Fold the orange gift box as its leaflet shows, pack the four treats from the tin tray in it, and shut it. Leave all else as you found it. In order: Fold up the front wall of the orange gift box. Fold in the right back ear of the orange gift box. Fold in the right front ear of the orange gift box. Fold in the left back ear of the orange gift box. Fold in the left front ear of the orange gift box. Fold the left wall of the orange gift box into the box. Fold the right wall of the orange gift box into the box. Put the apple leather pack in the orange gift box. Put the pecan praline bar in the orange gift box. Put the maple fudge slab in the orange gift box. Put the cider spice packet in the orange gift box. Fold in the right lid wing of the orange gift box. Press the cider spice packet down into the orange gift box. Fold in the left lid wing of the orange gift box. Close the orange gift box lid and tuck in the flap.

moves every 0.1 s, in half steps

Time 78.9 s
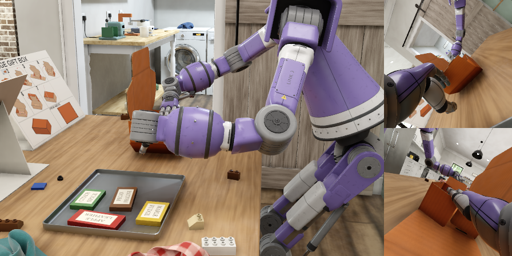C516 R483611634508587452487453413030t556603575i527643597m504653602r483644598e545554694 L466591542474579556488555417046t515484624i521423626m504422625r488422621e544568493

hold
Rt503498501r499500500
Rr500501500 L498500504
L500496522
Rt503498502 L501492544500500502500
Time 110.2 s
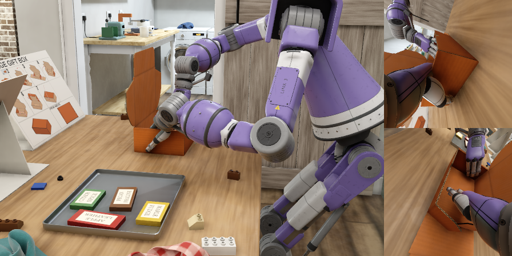C516 R492608634509596526463527411030t556604574i527643597m504655600r482645597e538535700 L467608578443580517481508402007t513466624i521445625m504444625r487443622e546578505

R503518512 L496512494t500502500i500498500m500498500r500498500
R500506502 L496506494506504506500t500502500i500498500m500498500r500497499
R495490492 L496498494t501506500i500493500m500493500r500494500
R495472492 L496492494506504506500t501510500i500487500m500488500r500490500
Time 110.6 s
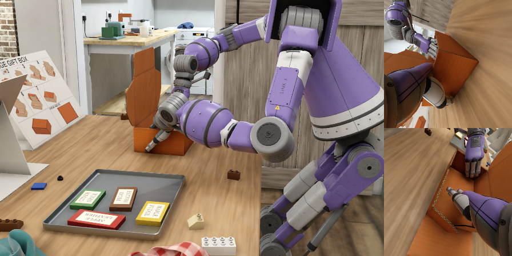C516 R492606633510596527463529412026t556604574i527643597m505647609r482645597e537534699 L466607578443580518481508402013t513469624i521442625m504441625r487439621e546578505

R498456498m499476516 L498482496508504503500t501515500i500483500m500485499r501489500
R500436504m499486508 L500462498514504497500t501512500i500485500m500486500r501488500
R503422510m500513492e497456508 L502442500519504490500r500490500
R506416522502500498500m501523484e512450521 L502422500519504481500
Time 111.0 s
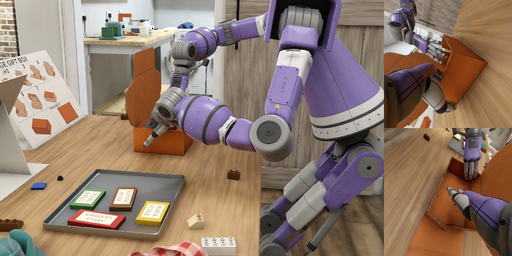C516 R492593634513594531463534413017t556604574i527643597m503628622r482645597e535528699 L466599577445579526479517404045t515484624i521423625m504423625r488425621e545576502

R509422535496500500500m501521484 L504412506510506471500r500497500
R513450561488496503500m501511490 L510430529491506465500
R517482585478492506500m500508492 L518464555475506460500
R522508599473490508500 L521484569465504459500
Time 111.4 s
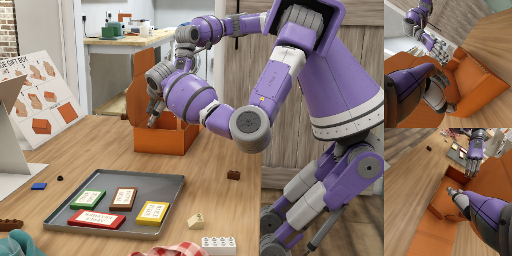C516 R494582643510596526465528411027t556604574i527643597m504649606r482645597e548522709 L469586581463589526480520404047t515485624i521422625m504422625r488422621e530570505

R522520603471490508500 L521496569461504461500
R520526601469490508500 L519516567463504463500
R518526597469490510500 L517536561467504464500
R514522577477492510500 L513562539478502478500
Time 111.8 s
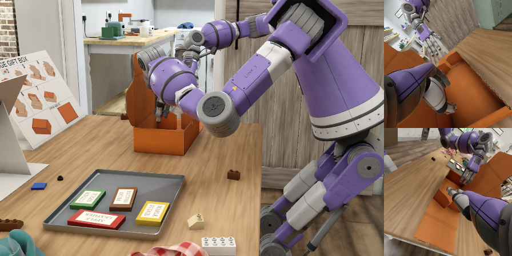C516 R498587666501600501471501404029t556604574i527643597m504653602r482645597e568523716 L475589596494600498479497402047t515485624i521422625m504422625r488422621e514566522

R510516557483494507500 L507580515489502491500
R506510530490496503500 L502588502
R503506516496498500500 L500582500
L500558500
